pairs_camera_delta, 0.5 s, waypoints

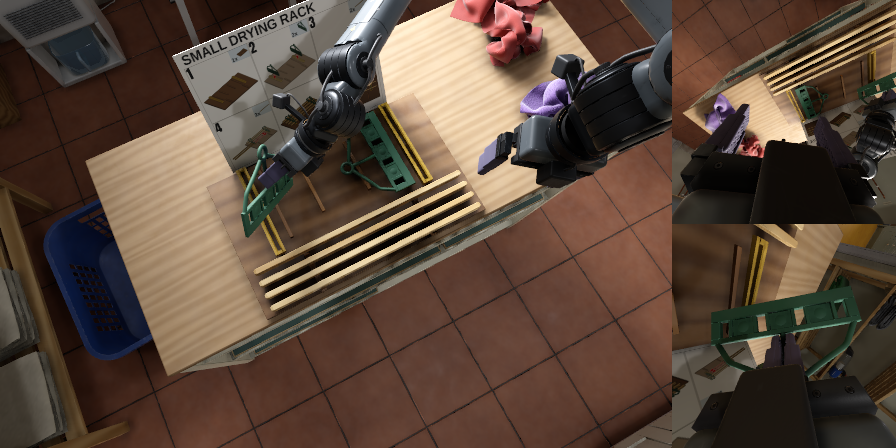R -132 -90 877, -66 46 59, -32 54 -78, 7. L 264 -77 637, -7 17 98, -98 -17 -4, 94. Base. Camera 1880, 0 -27 -96

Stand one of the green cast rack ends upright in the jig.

R: position x=-26 y=+16 z=+21 rotation rx=+24.4 ry=-19.7 rz=-23.5 grip=-7 | L: position x=+0 y=+0 z=+0
